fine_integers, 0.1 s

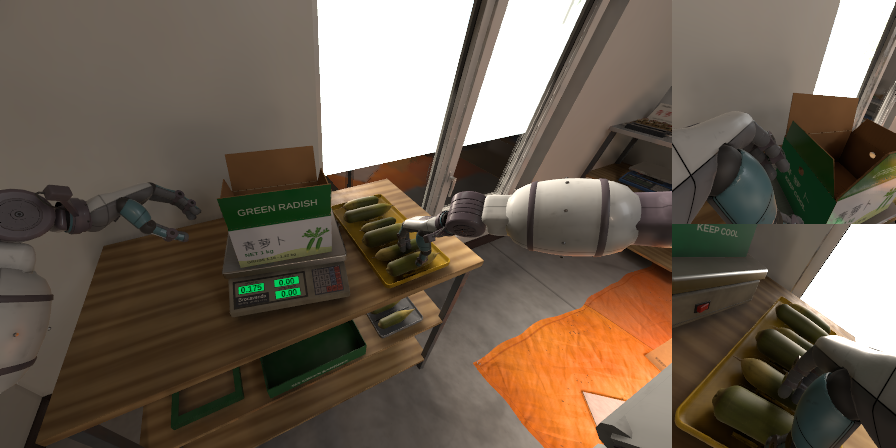R 585 -483 63, -2 0 -100, 100 -1 -2, 50, tips 21 24 153, 30 93 155, 6 96 154. L 729 89 270, -16 -70 -70, -94 33 -11, 57, tips 21 -19 153, 30 -96 155, 6 -96 154. Base. Head -24 39. Camera 160 -35 650, 71 -32 -63, -41 -91 0
58474,-48320,6325,-22208,-22050,174,5025,2145,2363,15311,2979,9263,15464,596,9593,15419,72928,8927,26984,13827,-20456,7084,5675,2141,-1911,15292,3004,-9629,15469,599,-9624,15430,0,0,0,-4205,6868

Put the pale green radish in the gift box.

57643,-48338,4793,-22089,-21925,570,5256,2149,2096,15316,2979,9454,15470,597,9415,15418,72867,8947,27035,13819,-20453,7099,5708,2086,-1873,15360,3023,-9631,15396,598,-9642,15435,-1,6,-2,-4181,6844
